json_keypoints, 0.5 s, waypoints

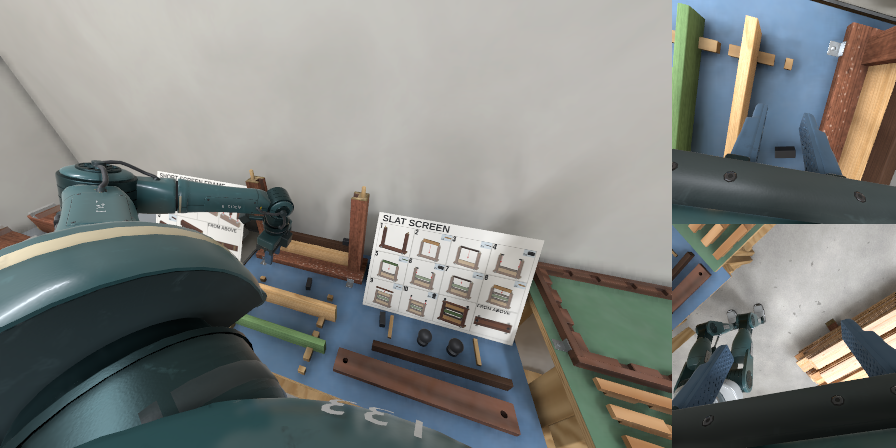R 349 -443 545, 0 0 -100, 0 -100 0, 110. L 325 523 153, -10 25 -96, 92 40 1, 34. Base. Head 42 38. Camera 94 58 648, 59 53 -61, 67 -75 0
{"right": {"points": [348.8, -443.3, 664.5, 348.8, -378.3, 544.5, 348.7, -508.3, 544.5]}, "left": {"points": [337.7, 492.5, 268.2, 349.9, 533.6, 152.9, 300.5, 511.8, 152.5]}, "base": [0.0, 0.0, 0.000], "head": [0.728, 0.660]}

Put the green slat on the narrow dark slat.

{"left": {"points": [208.4, 406.7, 209.2, 232.5, 417.6, 89.1, 183.1, 395.7, 89.4]}, "base": [-0.1, 0.1, 0.000], "head": [0.726, 0.660]}
